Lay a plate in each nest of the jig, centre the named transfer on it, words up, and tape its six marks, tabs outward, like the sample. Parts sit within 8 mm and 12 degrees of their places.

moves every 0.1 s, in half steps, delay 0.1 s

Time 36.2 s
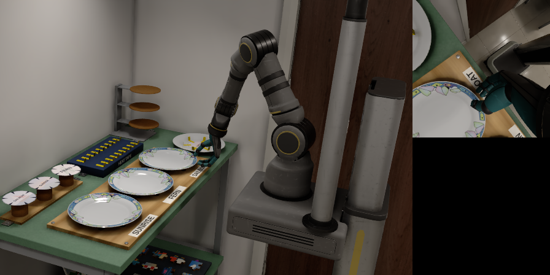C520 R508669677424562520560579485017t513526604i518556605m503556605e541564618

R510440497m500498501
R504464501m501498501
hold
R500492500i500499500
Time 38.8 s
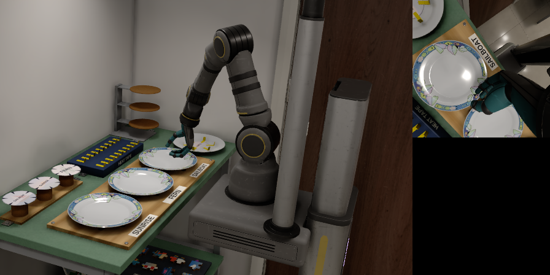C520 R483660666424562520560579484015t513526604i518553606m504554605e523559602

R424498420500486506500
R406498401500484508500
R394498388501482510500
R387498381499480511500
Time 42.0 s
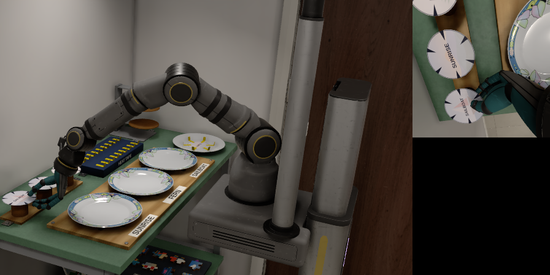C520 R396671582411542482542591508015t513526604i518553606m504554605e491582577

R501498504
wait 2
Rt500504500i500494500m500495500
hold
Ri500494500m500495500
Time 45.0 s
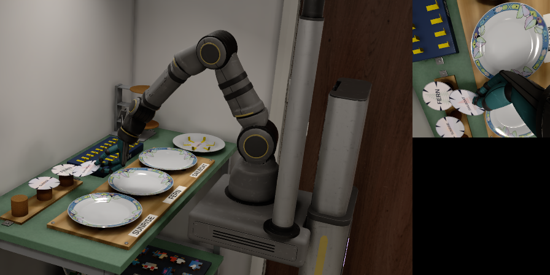C520 R435661625412545484544589508000t513532604i517542605m503543605e512563597

R610500618501502498500
R608500616
R609500616
R608500616499502496500
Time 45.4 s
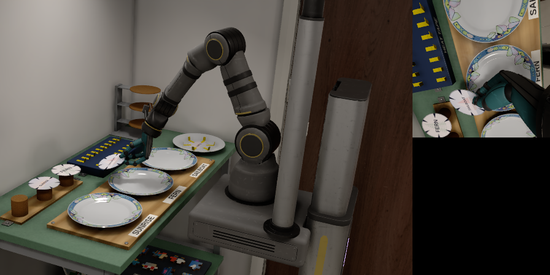C520 R451661643412546485545589508000t513532604i517542605m503543605e517561603

R608500618
R608502618501502496500
R608502618
R609502616501502498500
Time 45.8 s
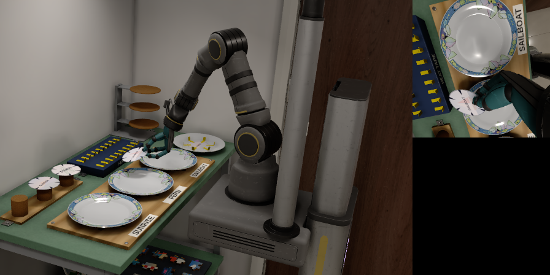C520 R468661663413547486547588507000t513532604i517542605m503543605e520563612

R609500616501502498500
R604506611
R595518601501502496500
R575534578500502494500
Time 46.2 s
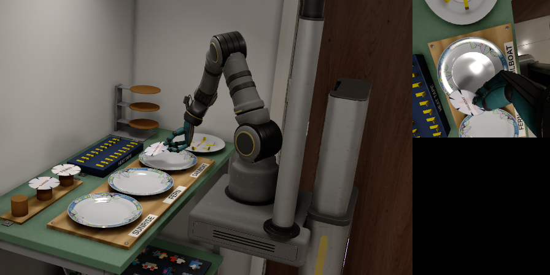C520 R482662678413548487547588507000t513532604i517542605m503543605e520566618

R550548550502502491500
R528552525503502489500
R514546511504502484500
R507532504504500484500
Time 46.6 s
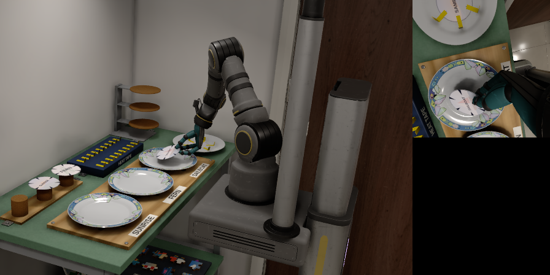C520 R490668686415552488551586507000t513532604i517542605m503543605e520571626

R502518501502500487500
hold
hold
hold
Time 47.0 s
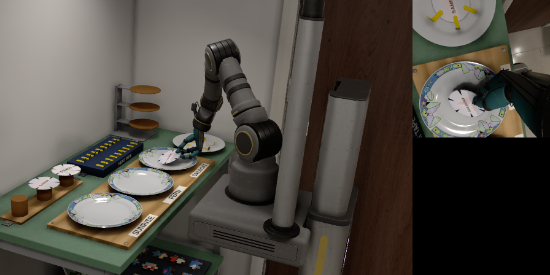C520 R491672687419557488557582509000t513532604i517542605m503543605e518573627

hold
hold
hold
hold
R499500498
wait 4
R502500501
R505500503500502500500
hold
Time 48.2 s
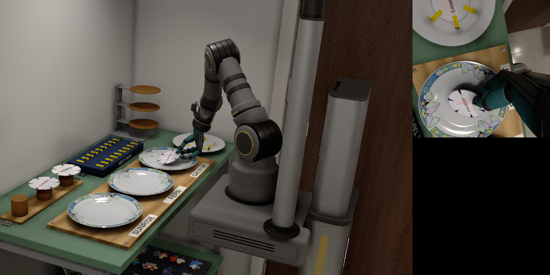C520 R491672686419558488557582509000t513532604i517542605m503543605e517573627

hold
hold
hold
R500500500502500491500t500502500
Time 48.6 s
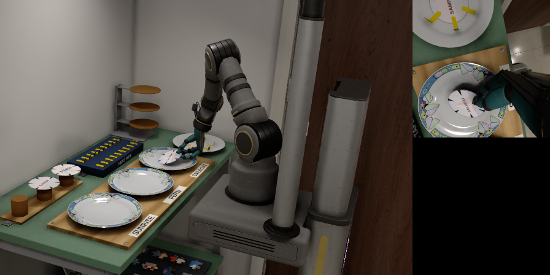C520 R492672687419557489557582508000t513532604i517542605m503543605e518573627

R498502501503500480500t500501500i500501500m500499500
R498506501503500468500t500499500m500501500
R496508501506500457500t500499500i500502501m500502500
R494508500506500448500t500498500i500504501m500503500
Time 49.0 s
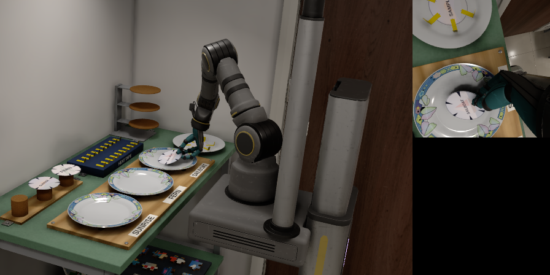C520 R492673687427567490567574509001t512530605i517541605m503544605e514574625

R492506500508500443500t500498499i500506501m500504500
R491504498506500444500t501492499i500513499m500508500
R492502500507500448500t500493499i500512500
R501498502505500461500t500497500i500507499
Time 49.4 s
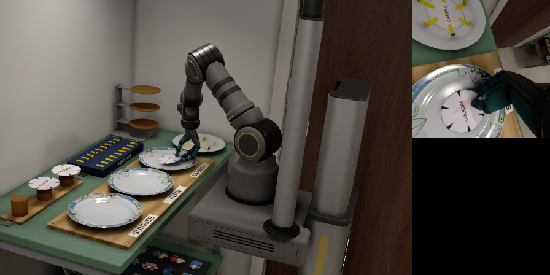C520 R492674687446584492583555511012t513526604i517550606m503550605e506577621

R509492502t500501500i500501500
R517474501502500493500
R514454498500500506500
R497438482499498517500
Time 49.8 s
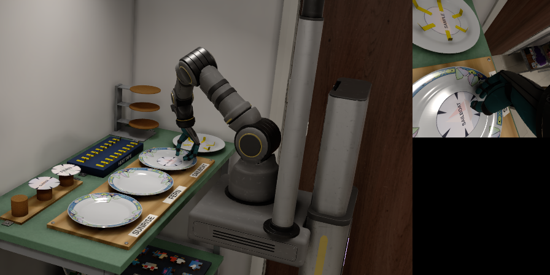C520 R493673687457590494589544512016t513525604i517554605m503553605e501579618

R472434460497498524500
R436448431495496526500
R410466408493496527500
R391482393493496527500
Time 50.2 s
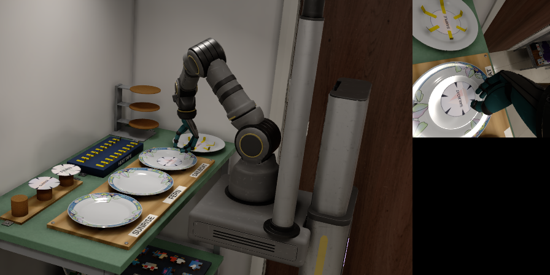C520 R489664681447584492583554513015t513525604i517553605m503553605e506572613

R382490385494496529500
R379494381494496529500
R379494381494496529500
R379496381493496527500
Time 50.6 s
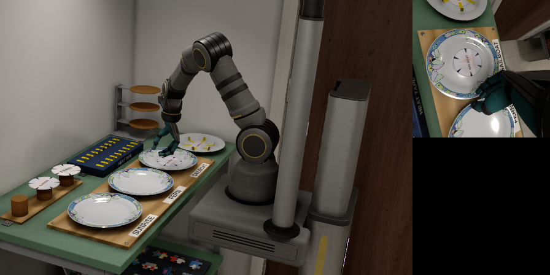C520 R471662664435576489575565512015t513525604i517553605m503553605e509566605

R379494381493496527500
R379496381494496529500
R379494381494494529500
R379496381494494529500e492500465
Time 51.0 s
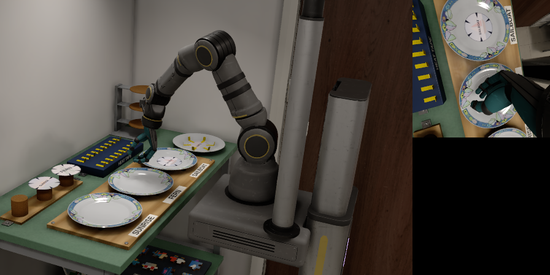C520 R453661645426565485564576512015t513525604i517553605m503553605e511564599

R379494381496494528500
R379496381496496528500
R378496384495496526500
R382504389495496525500
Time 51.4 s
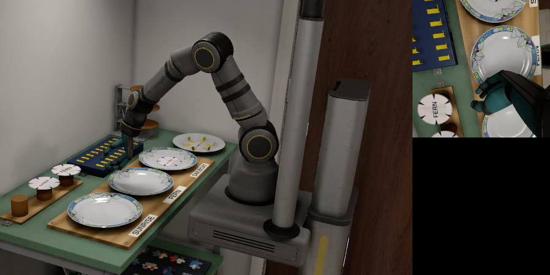C520 R434660627418554482552584512015t513525604i517553605m503553605e509564594

R387514400494496523500
R398532424
R411548447497498511500
R426552468
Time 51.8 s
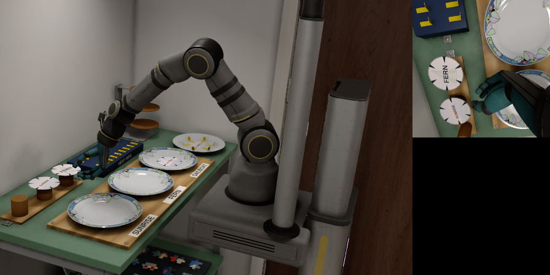C520 R418662613413544479543590510015t513525604i517553605m503553605e504568590

R436548481
R449536488
R460526491
R475516495
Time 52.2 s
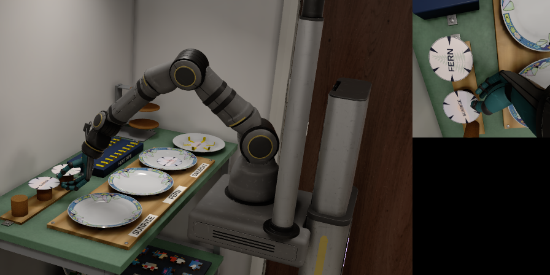C520 R408669609412543479542590510015t513525604i517553605m503553605e495575590

hold
hold
hold
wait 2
R501498502
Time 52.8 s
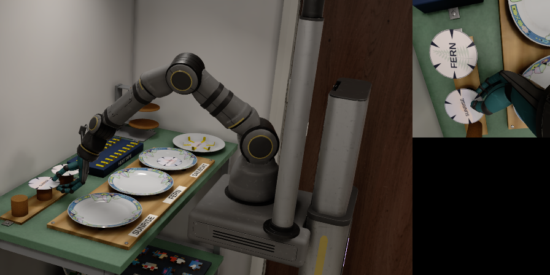C520 R406671608412543479541591510015t513525604i517553605m503553605e493578590

R501498504
hold
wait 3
Rt500504500i500495500m500496500
hold
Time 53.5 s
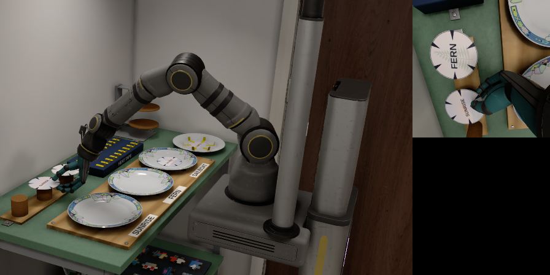C520 R406671609412543479541591510015t513525604i517553605m503553605e493578590

Ri500494500m500496500
Rt500503500i500494500m500495500
Rt500503500i500494500
Rt500503500i500494499m500495500
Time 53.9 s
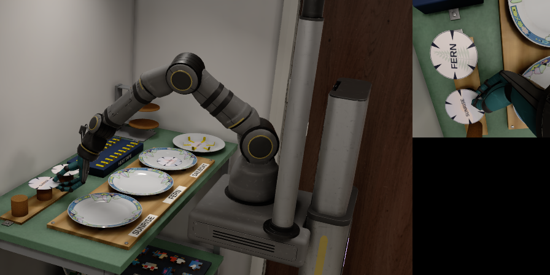C520 R406671609412543479541591510005t513529604i517546606m503547605e493578590

Rt500503500i500496499m500495500
Rt500504500
Rt500502499i500498499m500500499
Rt500503499i500497499
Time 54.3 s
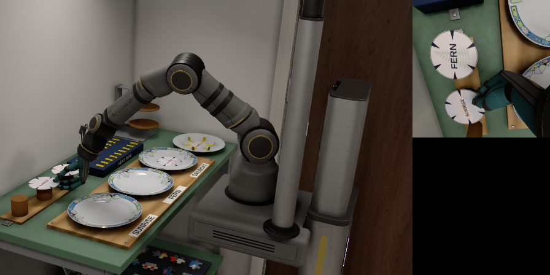C520 R406671609412542479541591510000t513532605i517543605m503543606e493578590

R501494502t500504499i500495499m500499499
R501484502i500496499
R502468501
R506450498
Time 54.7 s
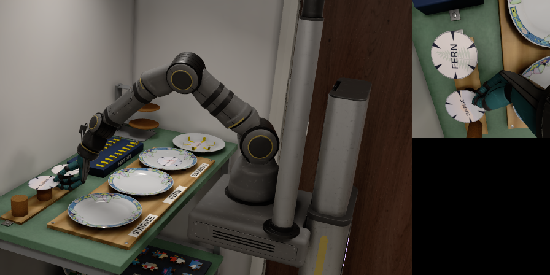C520 R406670609412543479541591510000t513532605i518542605m503543605e493578590

R524444489500502500500
R557452473501504498500
R589468455501506496500
R615484443501506496500
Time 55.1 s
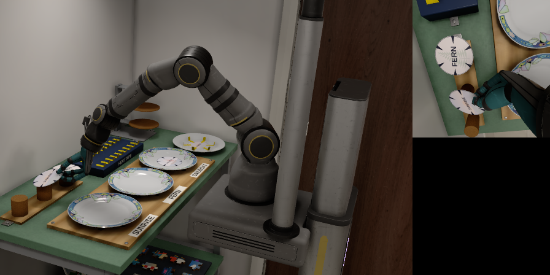C520 R410662607412543480542590510000t513532605i518541605m503543605e498573588

R627494435500508494500
R634500431500508494500
R636502430500506494500
R638502430500506494500
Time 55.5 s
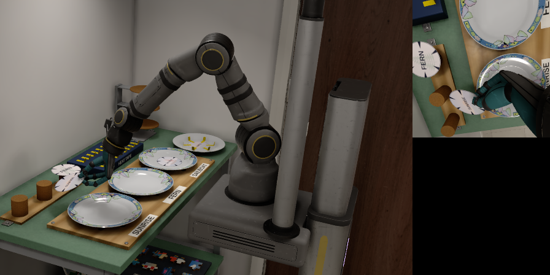C520 R431661596412545484545589508000t513532605i518541605m503543605e514561584

R629510437500506494500
R615522443502506491500
R587538457501506489500
R555552475501504489500t501505498
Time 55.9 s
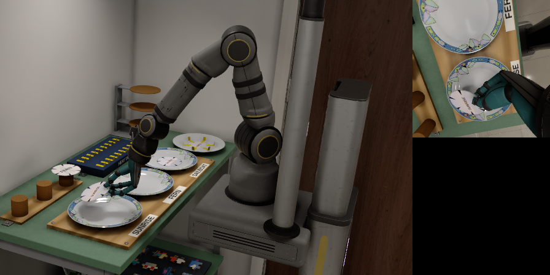C520 R448663588413548487547588508000t513532605i518541605m503543605e524557584

R530554487500502487500
R516546497501500483500
R508530500501500483500
hold
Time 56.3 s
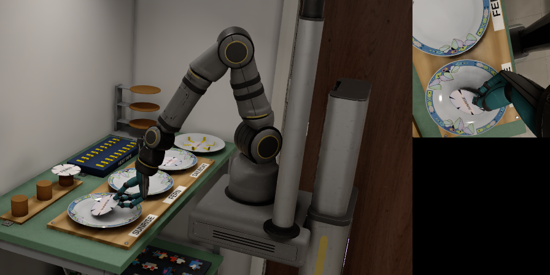C520 R453670586417554488553584508000t513532604i518541605m503543605e522558582

hold
R501502504
hold
hold
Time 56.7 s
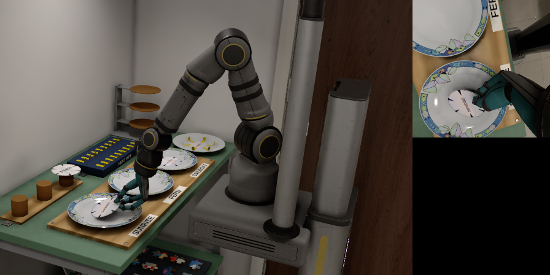C520 R454672586419557488557582508000t513532604i518541605m503543605e521559580

hold
R498502501502500491500t500502500i500499500
R498504501503500480500t500501500i500499500m500499500
R496506501505500467500t500499500i500501500m500501500
R496506501506500457500t500498500i500502500m500502500
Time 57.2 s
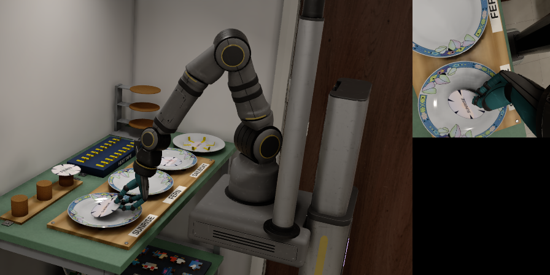C520 R454672586421560488559580508000t513531605i518542606m503543605e520559579

R494506502508500450500t500498500i500505501m500503500
R495504504509500445500t500498499i500505500m500504500
R494504502509500445500t500494499i500510499m500508500
R494502502507500448500t500493499i500513498m500507500
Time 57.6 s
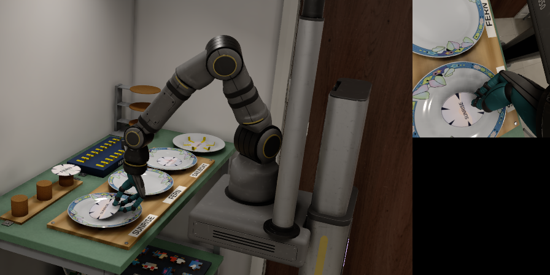C520 R453674586437577491576564511004t512528605i518543606m503546605e515563571

R502500501505500461500t500495500i500512498
R509494503t500500501i500506500
R516476504500500492500i500501501m500501500
R515456508499500504500
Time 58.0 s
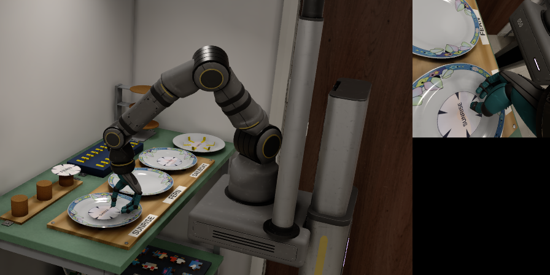C520 R454674586456590494589544513019t512523604i518555604m503553605e508569567

R507438525497502518500t500502500
R491430547496504530500i500499500
R468444581497508540500
R446462608498512549500
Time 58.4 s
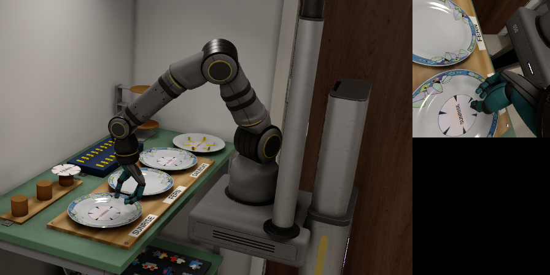C520 R455667589451587493586550512016t512525605i518554605m503553605e514564571

R431480627499514552500
R424486637498516555500
R421490642498516555500
R421492642499516554500
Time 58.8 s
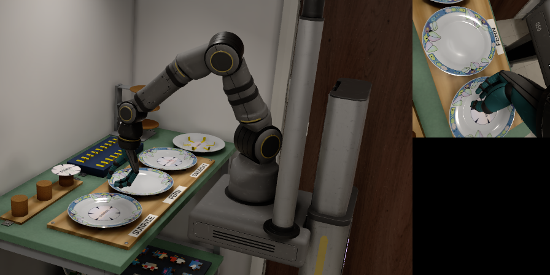C520 R445662605430572495571570506016t512525605i518554605m503553605e515561578

R418500637501514552500
R417512623501514546500
R419530591500510534500
R423548558500506521500
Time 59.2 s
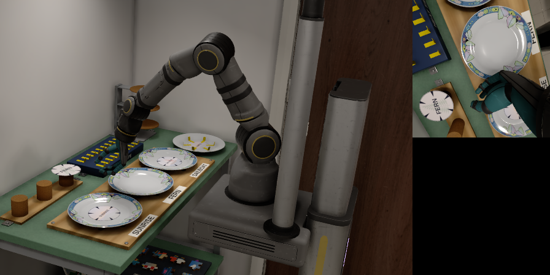C520 R432661625414551500551586500016t512525605i518554605m503553605e509564588

R429552529
R436548511
R447538503
R459526502
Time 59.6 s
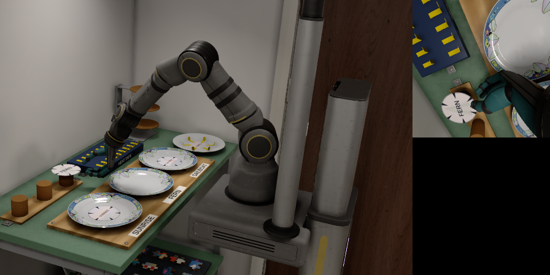C520 R421667632410543502543590499016t512525605i518554605m503553605e500571594

R473516500
hold
hold
hold
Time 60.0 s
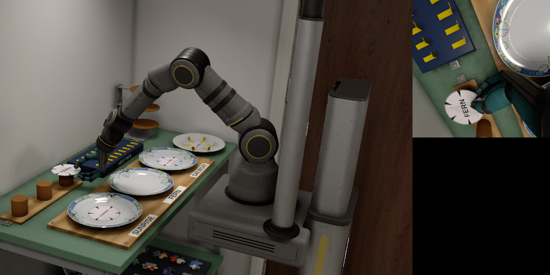C520 R416671632410543503543590499016t512525605i518554605m503553605e496576594

hold
Rt500503500i500498500m500498500
Rt500506500i500496500m500496500
Rm500496500
Rt500506500i500496500m500496500
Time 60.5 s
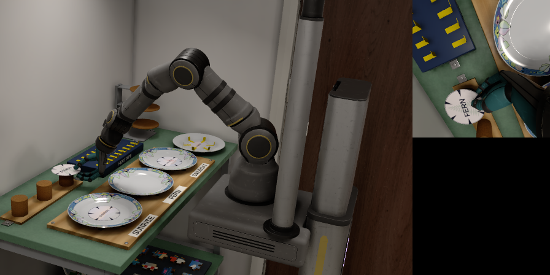C520 R416671632410543503543590499010t512529605i518551605m503551605e495576594

Rt500505500i500496500m500495500
Rt500505500i500496500
Rt500505500i500495500m500495500
Rt500501499i500495500m500495500
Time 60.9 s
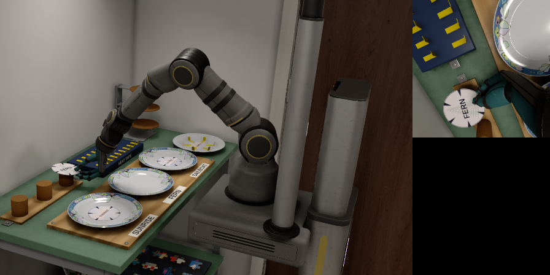C520 R416671632410543503543590499001t513533605i518547605m503546605e495576594

Rt500504499i500497500m500499500
Rt501507498i500499499m500500499
R501498502t501508498
R501490502t501507498
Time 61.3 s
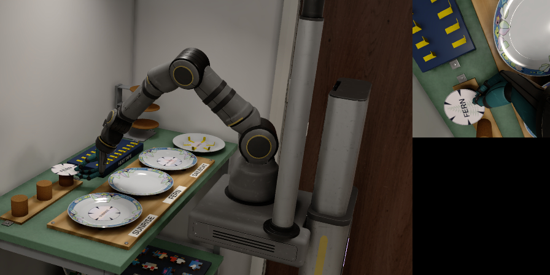C520 R416671632410543503543590499000t513534605i518545606m503545606e495576594

R501476502i500498499m501498499
R505456503
R516442504
R552446506499496498500
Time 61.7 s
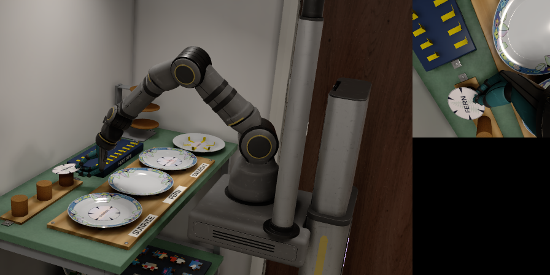C520 R416667632410543502543590499000t513536605i518546605m504546605e496574593

R590462509499492498500e560446499
R626480510499488496500
R646492513499488496500
R654498513500486494500
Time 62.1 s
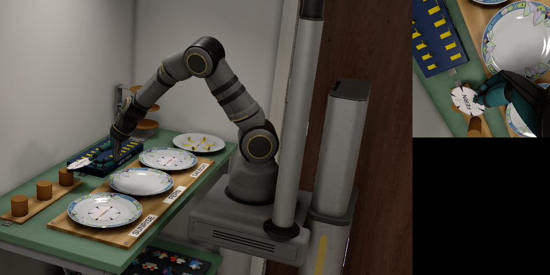C520 R429661633410544499544590501000t513536605i518546605m504545605e504567593

R658502512500486494500
R658502512500486494500
R655506510500486494500
R645514509500486492500
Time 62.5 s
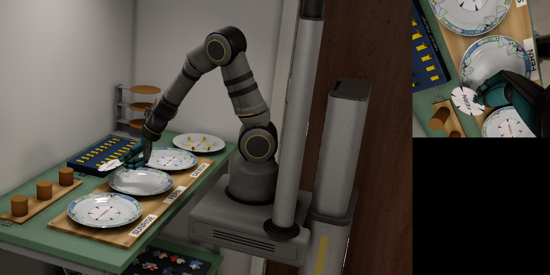C520 R452661635411546493546589504000t513536605i518546605m504545605e517560596

R626526509500488492500
R590544507499492490500
R554554505500496487500
R526552503502498485500
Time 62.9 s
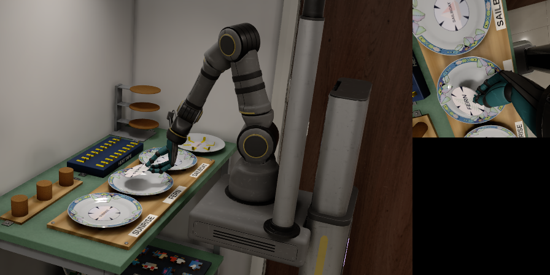C520 R470665637414549488549587507000t513536605i518546605m504545605e526557598

R513542502503498482500
R507524502502500485500
hold
hold
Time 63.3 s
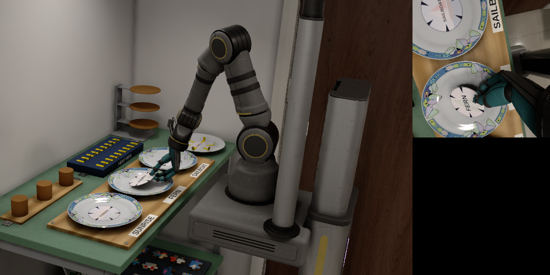C520 R473671637418556488556583508000t513536605i518546605m504545605e520559599

hold
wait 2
Rt501503499i499497499
hold
R498500501
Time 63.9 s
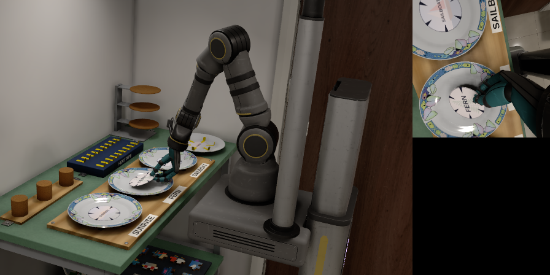C520 R473672637419557488557582508000t513535605i518546605m504545605e520559599

hold
hold
R498502499502500491500t500502499i500499499m500499499
R498504499503500480500t500501500i501500500m500501500
